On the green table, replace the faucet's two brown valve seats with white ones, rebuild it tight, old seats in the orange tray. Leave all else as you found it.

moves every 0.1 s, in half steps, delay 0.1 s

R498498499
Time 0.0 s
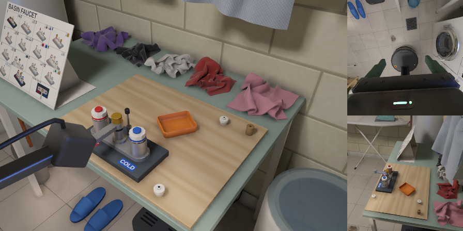C537 R468570272500600500575500434110e402477217

B503500500
B509502500
B519504500
R501502502 B529506500
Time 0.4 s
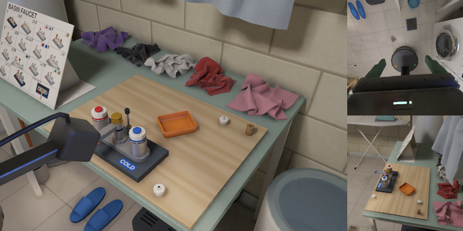C537 R470570275500600500575500434110e404477221

B537507500
B544508500
B551510500
B558511500
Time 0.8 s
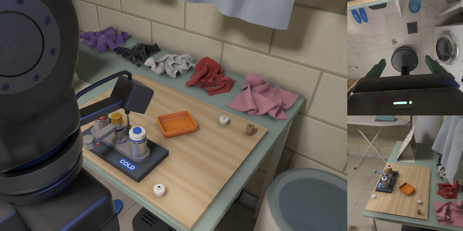C537 R480570291500600500575500434110e414477237

B562512500
B565512501
B567513501
B568513500
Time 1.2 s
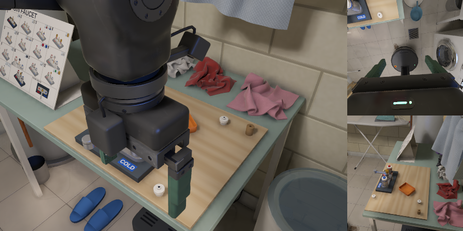C537 R496570320500600500576500435110e428477262

B567513500
B564512500
B560511500
B556511500
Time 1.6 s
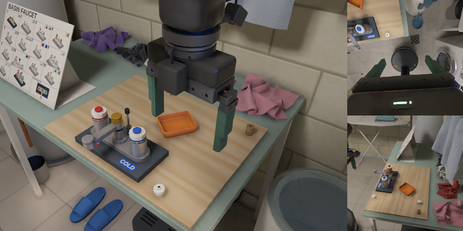C537 R509571342500600500576500435110e442477287

B550510500
B543508500
B535507500
B527505500
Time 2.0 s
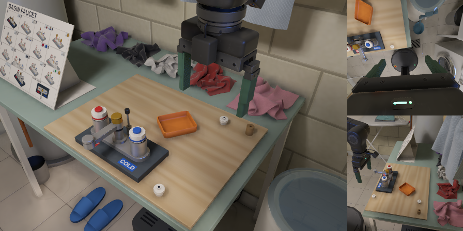C537 R519571359500600500576500435110e452477304

B517503500
B508501500
hold
hold
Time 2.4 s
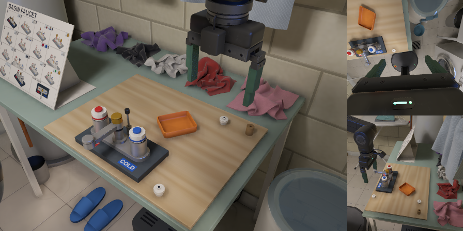C537 R520570363500600500576500435110e454477308

hold
hold
R492508506500500500460
R482520513500500500460
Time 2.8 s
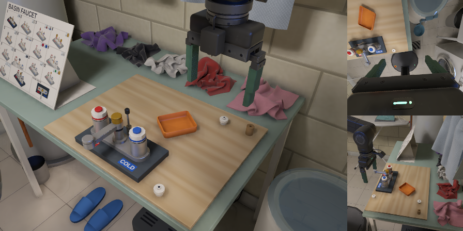C537 R520571363500600500576500434110e454477308

R463536527500498500460
R449550540
R437560546500496500500
R432566549
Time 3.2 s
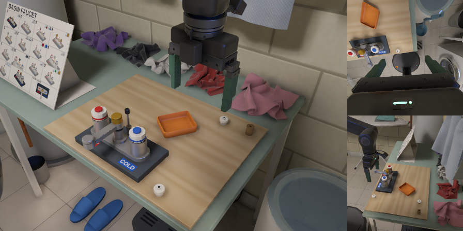C537 R509581371500600499577499436110e453478313

R431566551502496501500
R433566553502496501468
R431566551
R431568551502498501500
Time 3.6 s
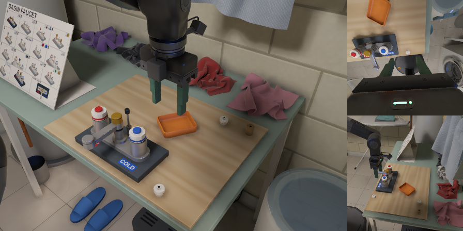C537 R494596383501600499578499438059e452481323

R434566550502496501500
R436564548
R445558540501498502500
R458548532501498502500
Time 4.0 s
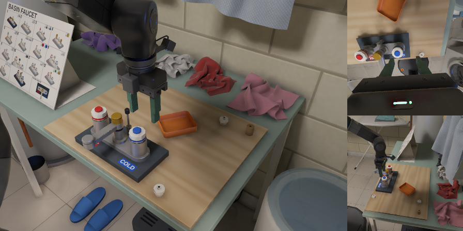C537 R478611394500600499580500439059e449486336

R474534519502498501500
R485520510
R493508502
R500502500
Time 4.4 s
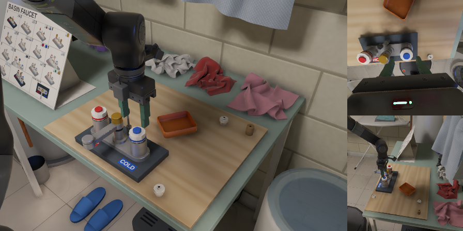C537 R475615397500600500580500440059e448488340

hold
hold
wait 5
R504506495
R507516491
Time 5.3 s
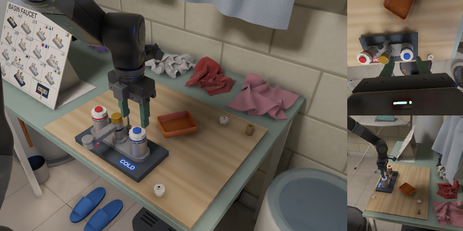C537 R476616396500600500580500440059e448488341

R507532491
R504542495
R502540499
R502532499
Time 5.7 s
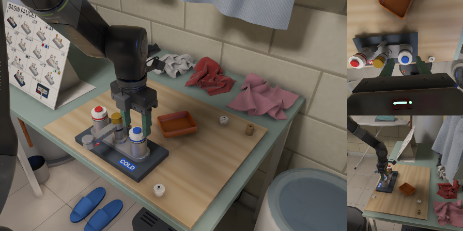C537 R476624396500600500580500440059e450492346

R501522498
R501516498500502500500
R501508498
hold
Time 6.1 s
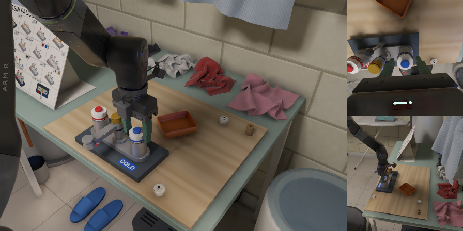C537 R476628396500600500579500439059e450494349

hold
R501498498500500500468
hold
hold
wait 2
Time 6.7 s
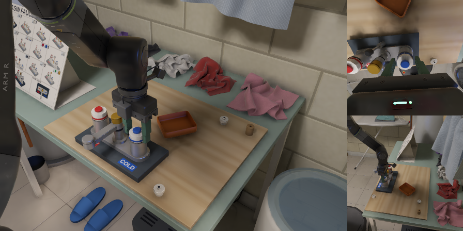C537 R476628396500600500579500439044e450494349

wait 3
R501492498
R501484498
R501472498
R502470499
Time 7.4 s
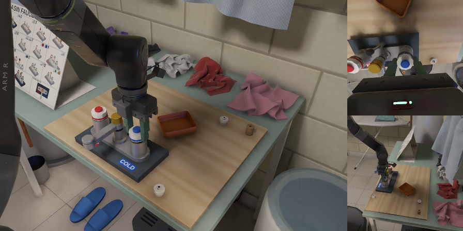C537 R476625396500600500579500439043e450492346

R501460502
R501454513
R503464540
R504480572
